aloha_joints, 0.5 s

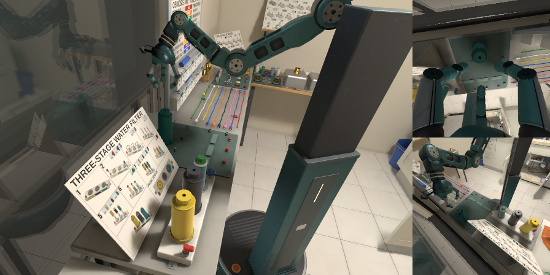R joints -60 46 77 28 -95 136, 322 502 298, 5 -1 -100, 38 -92 3, 58, tips 0 -37 153, 32 18 153, -32 18 152. Torso joints 839. Base. Camera -634 664 697, 77 -30 -56, -31 -95 9
[-1.043, 0.803, 1.352, 0.494, -1.663, 2.378, 0.39, 0.000, -0.037, 0.153, 0.032, 0.018, 0.153, -0.032, 0.018, 0.152, 0.839, 0.000, 0.000, 0.000]

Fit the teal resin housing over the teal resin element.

[-1.025, 0.698, 1.179, 0.518, -1.412, 2.312, 0.39, 0.000, -0.037, 0.153, 0.032, 0.018, 0.153, -0.032, 0.018, 0.152, 0.839, 0.000, 0.000, 0.000]
